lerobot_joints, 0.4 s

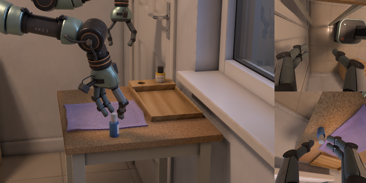R joints -1 58 72 74 -69 -144, 446 -582 76, 24 17 -96, -57 82 0, 33, tips 0 -25 146, 12 25 147, -12 24 147. L joints 38 -13 67 -1 -108 8, 584 99 134, -6 -14 -99, -100 0 6, 64, tips 0 41 146, 12 -40 147, -12 -40 147. Torso joints 771. Base. Camera 266 -1769 510, 19 93 -30, 98 -20 0
{"right_j1.pos": -0.8, "right_j2.pos": 58.4, "right_j3.pos": 71.6, "right_j4.pos": 74.1, "right_j5.pos": -69.1, "right_j6.pos": -144.1, "right_grip.pos": 26, "right_thumb_x.pos": 0.0, "right_thumb_y.pos": -25.1, "right_thumb_z.pos": 145.8, "right_index_x.pos": 11.5, "right_index_y.pos": 25.4, "right_index_z.pos": 146.6, "right_middle_x.pos": -11.5, "right_middle_y.pos": 24.2, "right_middle_z.pos": 147.1, "left_j1.pos": 37.6, "left_j2.pos": -12.7, "left_j3.pos": 67.3, "left_j4.pos": -1.4, "left_j5.pos": -107.8, "left_j6.pos": 7.8, "left_grip.pos": 51, "left_thumb_x.pos": 0.0, "left_thumb_y.pos": 41.5, "left_thumb_z.pos": 145.6, "left_index_x.pos": 11.5, "left_index_y.pos": -39.6, "left_index_z.pos": 146.6, "left_middle_x.pos": -11.5, "left_middle_y.pos": -39.6, "left_middle_z.pos": 146.6, "t1.pos": 771.4, "forward.pos": 0.0, "left.pos": 0.0, "turn_left.pos": 0.0}

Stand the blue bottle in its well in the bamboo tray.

{"right_j1.pos": 0.7, "right_j2.pos": 56.2, "right_j3.pos": 69.4, "right_j4.pos": 72.1, "right_j5.pos": -69.0, "right_j6.pos": -145.7, "right_grip.pos": 12, "right_thumb_x.pos": 0.0, "right_thumb_y.pos": -15.2, "right_thumb_z.pos": 145.8, "right_index_x.pos": 11.5, "right_index_y.pos": 17.3, "right_index_z.pos": 146.6, "right_middle_x.pos": -11.5, "right_middle_y.pos": 14.4, "right_middle_z.pos": 147.1, "left_j1.pos": 37.6, "left_j2.pos": -12.7, "left_j3.pos": 67.3, "left_j4.pos": -1.4, "left_j5.pos": -107.9, "left_j6.pos": 7.7, "left_grip.pos": 51, "left_thumb_x.pos": 0.0, "left_thumb_y.pos": 41.6, "left_thumb_z.pos": 145.6, "left_index_x.pos": 11.5, "left_index_y.pos": -40.4, "left_index_z.pos": 146.4, "left_middle_x.pos": -11.5, "left_middle_y.pos": -40.4, "left_middle_z.pos": 146.4, "t1.pos": 771.4, "forward.pos": -0.1, "left.pos": -0.2, "turn_left.pos": 0.0}
